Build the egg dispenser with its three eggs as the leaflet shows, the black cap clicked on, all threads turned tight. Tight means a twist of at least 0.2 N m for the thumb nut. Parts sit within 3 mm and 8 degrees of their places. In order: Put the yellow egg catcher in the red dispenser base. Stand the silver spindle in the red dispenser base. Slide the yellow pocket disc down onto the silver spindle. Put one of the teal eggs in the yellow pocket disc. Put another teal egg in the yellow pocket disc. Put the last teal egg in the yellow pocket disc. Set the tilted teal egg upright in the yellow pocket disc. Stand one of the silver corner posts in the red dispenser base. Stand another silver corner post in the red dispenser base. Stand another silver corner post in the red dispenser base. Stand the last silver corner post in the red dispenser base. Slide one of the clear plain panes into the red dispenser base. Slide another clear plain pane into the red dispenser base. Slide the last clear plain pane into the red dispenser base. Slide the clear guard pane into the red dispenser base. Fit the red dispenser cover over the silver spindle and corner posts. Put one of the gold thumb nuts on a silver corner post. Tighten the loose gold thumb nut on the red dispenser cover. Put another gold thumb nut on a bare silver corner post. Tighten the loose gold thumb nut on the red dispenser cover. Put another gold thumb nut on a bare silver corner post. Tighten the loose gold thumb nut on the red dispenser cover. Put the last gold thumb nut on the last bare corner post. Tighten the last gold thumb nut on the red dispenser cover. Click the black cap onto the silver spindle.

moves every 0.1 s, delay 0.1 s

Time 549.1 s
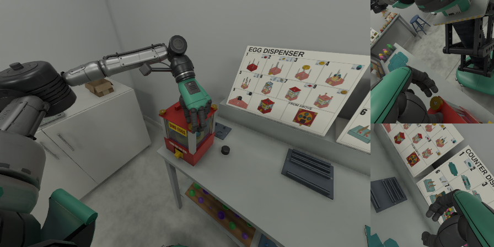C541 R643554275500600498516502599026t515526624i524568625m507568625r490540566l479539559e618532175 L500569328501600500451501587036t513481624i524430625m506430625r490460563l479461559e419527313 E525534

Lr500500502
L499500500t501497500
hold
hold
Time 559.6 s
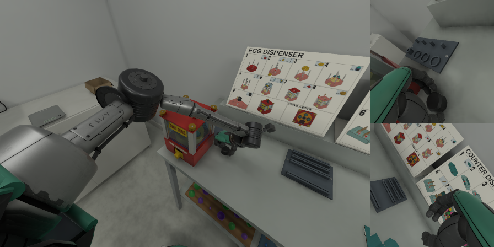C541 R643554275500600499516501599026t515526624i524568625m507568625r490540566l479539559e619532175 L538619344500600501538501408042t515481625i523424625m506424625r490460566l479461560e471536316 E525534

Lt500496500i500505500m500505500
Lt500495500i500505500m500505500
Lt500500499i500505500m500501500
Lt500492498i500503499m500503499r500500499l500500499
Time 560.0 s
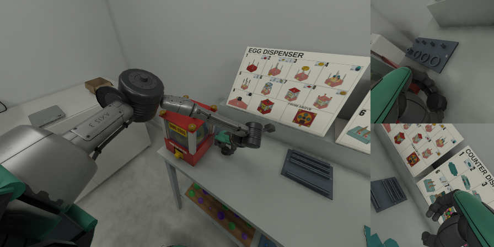C541 R643554275500600499516501599026t515526624i524568625m507568625r490540566l479539559e619532175 L538619344500600501538501408032t515477625i523430625m506429626r490460566l479461560e471536316 E525534

Lt501482495i499506498m500507497r500500497l500500497
Lt502478494i499507498m500508497
Lt501484496i499507498m500507497r500500497l501500497
Li499508498r500500497l501500498
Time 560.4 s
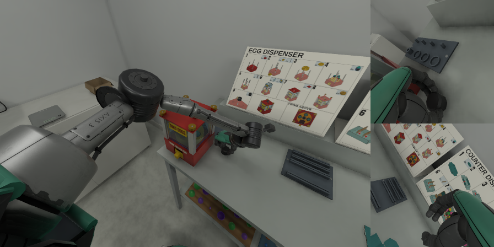C541 R643554275500600499516502599026t515526624i524568625m507568625r490540566l479539559e619532175 L538619344500600501538501408029t515475624i524430625m506430625r490460563l479461557e471536316 E525534

Lt501484496m500508497l501500498
Lr500500497l500500498
L500498500t502483496i499509498l500500498
L500490500t502482495r500500497l500500498
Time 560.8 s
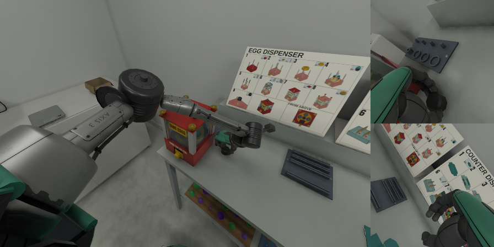C541 R643554275500600499516501599026t515526624i524568625m507568625r490540566l479539559e619532175 L538619344500600501538501408029t515475624i524431625m507430625r491460560l479461555e471536316 E525534

L500480500m499509498l500499498
L500467500t502481495r499499498
L500457499l500499499e492476501
L499450499t502480495i498510498m500510497l500499499e491471500
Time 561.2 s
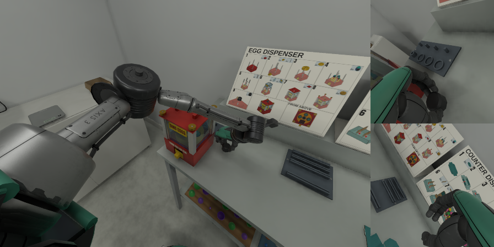C541 R643554275500600499516502599026t515526624i524568625m507568625r490540566l479539559e619532175 L538614344500600501538501408029t515474624i524431625m506430625r491460558l479460552e469532317 E525534

L500446500t502479494i498511497m500511496r500498499e491473499
L500445500l500499499e493476498
L500445500e491476497
L497446501499502500500t501479493r500499499e490476497
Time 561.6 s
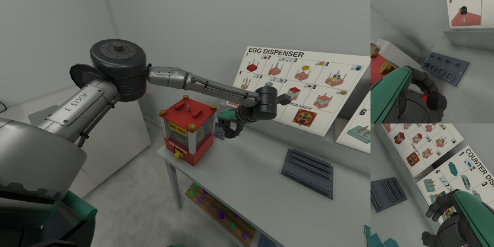C541 R643554275500600499516502599026t515526624i524568625m507568625r490540566l479539559e619532175 L538589344501600501538501408028t516474624i524431625m506430625r490458556l478459551e465520316 E525534

L492448502499504500500e484475496
L481453505500510500500
L469462507500517501500
L458471511500523500500
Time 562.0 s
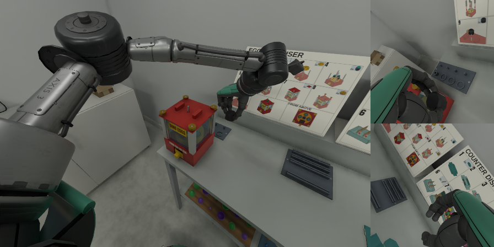C541 R643554275499600499516501599026t515526624i524568625m507568625r490540566l479539559e618532175 L534568344501600501531500405028t516474624i524431625m506430625r490457556l478458551e457510315 E525534

L451482512500527500500
L447490513500528500500
L448492512500528500500e429514482
L454494511499526501500
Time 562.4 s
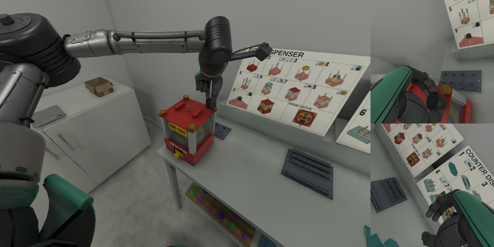C541 R643554275500600499516501599026t515526624i524568625m507568625r490540566l479539559e619532175 L515559349501600501495501400028t516474624i524431625m506430625r490457556l478458551e428511312 E525534

L462495509499522501500
L475501507500514500500
L487507504500507500500
L495506501
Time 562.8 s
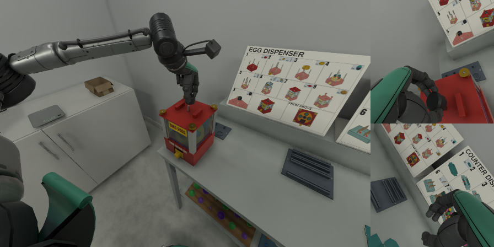C541 R643553275500600499516501599026t515526624i524568625m507568625r490540566l479539559e619532175 L499557352501600500464501407028t516474624i524431625m506430625r490457556l478458551e408517304 E525534

L499502500
hold
Lt500479494
L500500500
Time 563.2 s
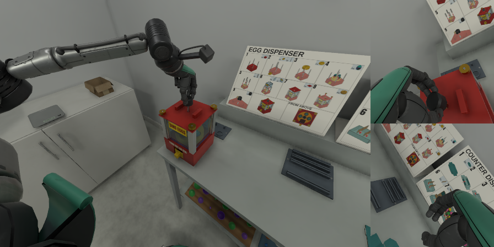C541 R643554275500600499516501599026t515526624i524568625m507568625r490540566l479539559e619532175 L498559353501600500462500407028t516474624i524431625m506430625r490457556l478458551e407518304 E525534

L500503500502500499500
L500506501503501498500
L500507500
L500507500
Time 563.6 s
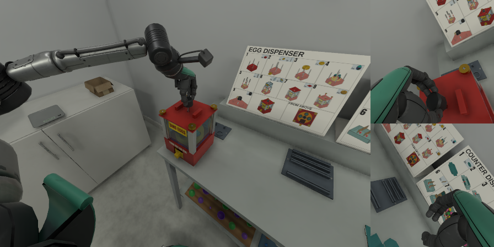C541 R643554275500600499516502599026t515526624i524568625m507568625r490540566l479539559e619532175 L498560353502600503461503408028t515474624i524431625m506430625r490457556l478458551e406519303 E525534

hold
hold
hold
L500505500t502475492i498513497m500513495
L500510500t503469489i498515496m500515494
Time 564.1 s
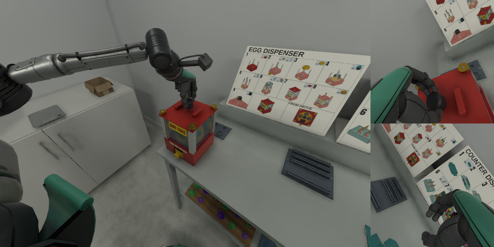C541 R643554275500600499516502599026t515526624i524568625m507568625r490540566l479539559e619532175 L498562353502600503461503408028t515474624i524431625m506430625r490457556l478458551e405520303 E525534

L500512499t503468488i498516495
L499510499t503467488i498517495m500517494
L499507500
L499503500
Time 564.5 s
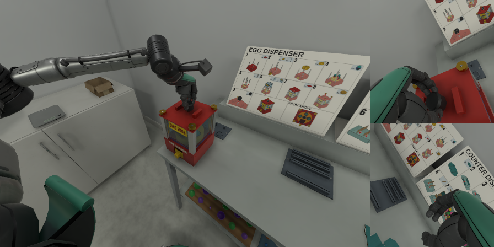C541 R643554275500600499516501599026t515526624i524568625m507568625r490540566l479539559e619532175 L498565353503600504461504408028t515474624i524432625m506431625r490457556l478458551e405521304 E525534

L499499501
L499494501e501494499
L500490500
L500487499501500500500
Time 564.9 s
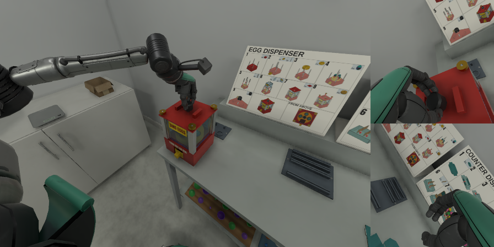C541 R643554275500600498516502599026t515526624i524568625m507568625r490540566l479539559e619532175 L498564353502600502462503408027t515474624i524432625m506431625r490457556l478458551e405520303 E525534

L500492499
hold
hold
hold
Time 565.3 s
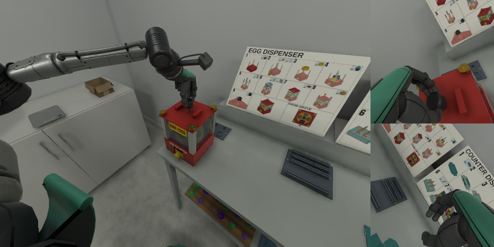C541 R643554275500600499516501599026t515526624i524568625m507568625r490540566l479539559e619532175 L498561353502600503461504408027t515474624i524432625m506431625r490457556l478458551e406519304 E525534

L500503500
L500508500501500499500
L499511500
L499511499500500498500
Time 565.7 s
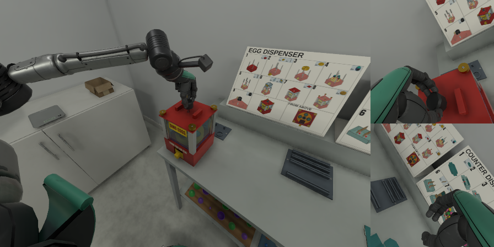C541 R643554275500600499516501599026t515526624i524568625m507568625r490540566l479539559e619532175 L498563353503600504462504408027t515474624i524432625m506431625r490457556l478458551e405520303 E525534

L500508500
L500506500500500499500
L499502500
L499499500
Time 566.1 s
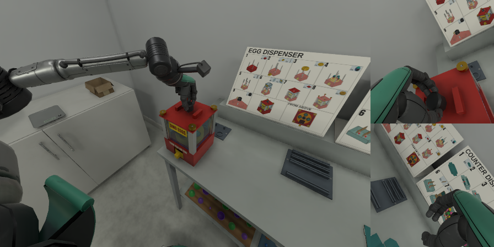C541 R643554275500600499516501599026t515526624i524568625m507568625r490540566l479539559e619533175 L498565354505600504461506408027t515474624i524432625m506431625r490457556l478458551e405521304 E525534

L499498501
Lt504468488m500517493
hold
L500498500501500500500
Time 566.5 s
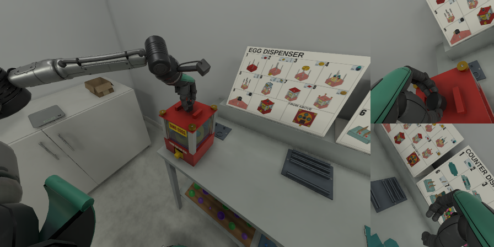C541 R643554275500600498516502599026t515526624i524568625m507568625r490540566l479539559e619532175 L498564353504600503462505408027t515474624i524432625m506431625r490457556l478458551e404521303 E525534

L500499500
hold
Lt503475492i498513496m500513495
Lt501491498i499505499m500505499
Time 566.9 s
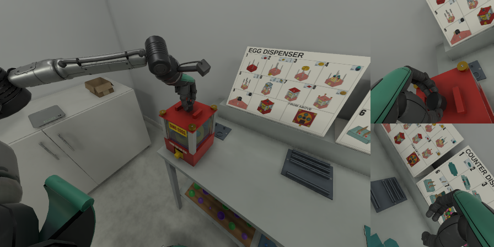C541 R643554275500600499516501599026t515526624i524568625m507568625r490540566l479539559e619532175 L498564353504600504462505408028t515474624i524432625m506431625r490457556l478458551e404521303 E525534

Lt500501500i500499500m500499500
Li500499500m500499500
Lt500501500i500498500m500498500
Lt500502500i500498500m500498500
Lt500507500i500494500m500495500r500501501l500501501
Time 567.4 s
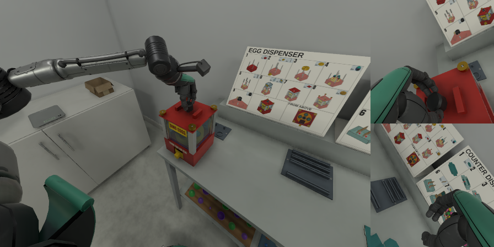C541 R643554275500600499516501599026t515526624i524568625m507568625r490540566l479539559e619532175 L498564353504600504462506408032t515476625i524429625m506429626r490457556l478458551e404521303 E525534

Lt500511500i500490500m500490500r500501502
Lt500509500i500493500m500493500r500502506l501502505
Lt500504500r500501505
Ll500501503
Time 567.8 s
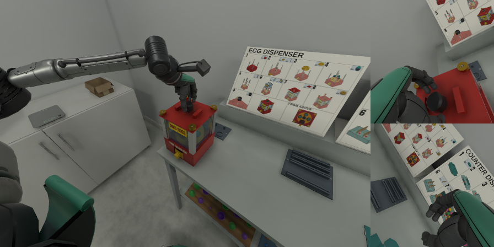C541 R643554275500600499516501599026t515526624i524568625m507568625r490540566l479539559e619532175 L498564353504600504462506408050t515486625i524421625m506420626r490459558l478460553e404521303 E525534

Lr500500502l501501503
Lr500500502
Ll501501502
Lr500500502l500500502
Lr500500502
hold
L500499500r500500502
L500492500
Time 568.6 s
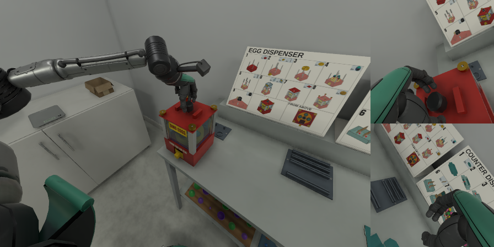C541 R643554275500600499516501599026t515526624i524568625m507568625r490540566l479539559e619532175 L498564353504600504462506408051t515486625i524420625m506420626r490459565l479461559e404521303 E525534

L499483499
L492477493
L483475486
L474477479
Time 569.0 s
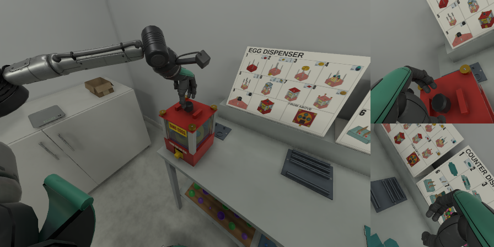C541 R643554275500600499516502599026t515526624i524568625m507568625r490540566l479539559e619532175 L497560353504600504462506408051t515486625i524420625m506420626r490459566l479461559e403520302 E525534

L468480475
L469484475
L473487478
L480490484
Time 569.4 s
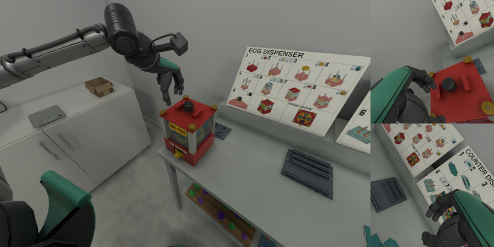C541 R643554275500600499516501599026t515526624i524568625m507568625r490540566l479539559e619532175 L485550342505600505462506408051t515486625i524420625m506420626r490459566l479461559e394524293 E525534

L487493489
L494496494
hold
hold
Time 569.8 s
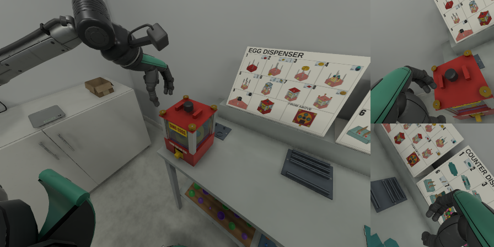C541 R643554275500600499516501599026t515526624i524568625m507568625r490540566l479539559e619532175 L479547337505600505462506408051t515486625i524420625m506420626r490459566l479461559e389527288 E525534

hold
hold
hold
hold
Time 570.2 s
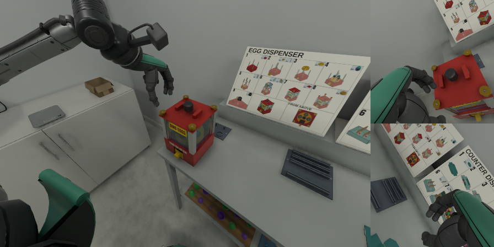C541 R643554275500600499516502599026t515526624i524568625m507568625r490540566l479539559e619532175 L479547337504600504461506408051t515486625i524420625m506420626r490459566l479461559e389526288 E525534

hold
hold
hold
hold
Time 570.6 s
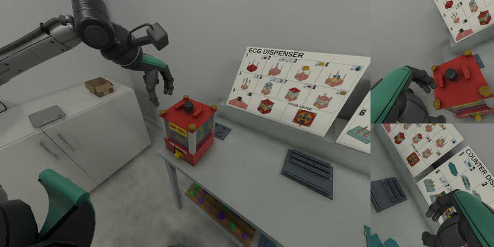C541 R643554275500600499516501599026t515526624i524568625m507568625r490540566l479539559e619532175 L479547337504600504461506408051t515486625i524420625m506420626r490459566l479461559e389526288 E525534

done
